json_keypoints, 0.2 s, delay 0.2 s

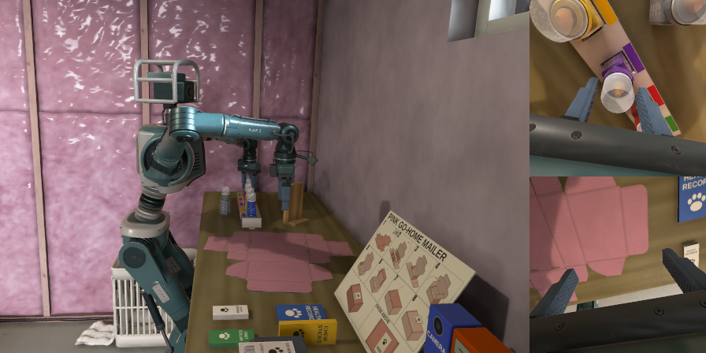R 434 -415 1081, 0 0 -100, 0 -100 0, 110. L 352 320 948, 1 0 -100, -73 69 0, 50. Base. Camera 283 -1680 1424, 7 98 -21, 100 -6 4
{"right": {"points": [434.0, -415.3, 1200.8, 434.0, -350.3, 1080.8, 434.0, -480.3, 1080.8]}, "left": {"points": [351.4, 320.3, 1068.4, 326.7, 344.3, 948.3, 377.5, 296.5, 948.5]}, "base": [0.0, 0.0, 0.000]}

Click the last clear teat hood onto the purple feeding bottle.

{"right": {"points": [433.7, -415.6, 1201.1, 433.7, -350.5, 1081.1, 433.7, -480.5, 1081.1]}, "left": {"points": [351.8, 319.1, 1069.7, 325.8, 344.6, 949.7, 379.2, 294.2, 949.8]}}
